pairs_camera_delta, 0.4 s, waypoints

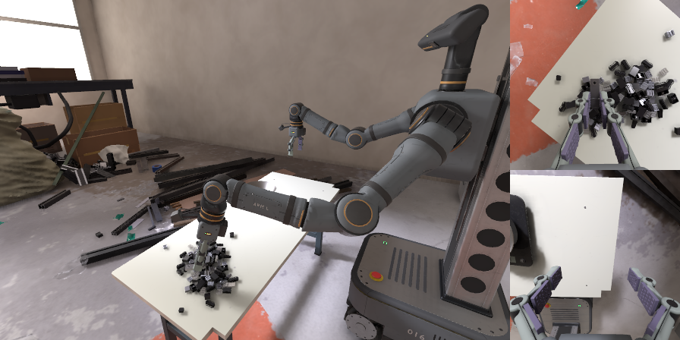R 219 -92 1315, 3 93 35, 56 -31 77, 106. L -157 255 683, -29 91 30, -12 -34 93, 15. Camera 553, -2 -94 -35

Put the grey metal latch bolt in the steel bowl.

R: position x=+0 y=+0 z=+0 rotation rx=+0.0 ry=-0.1 rz=+0.1 | L: position x=+54 y=-68 z=+134 rotation rx=+0.8 ry=+21.3 rz=+7.5 grip=-15
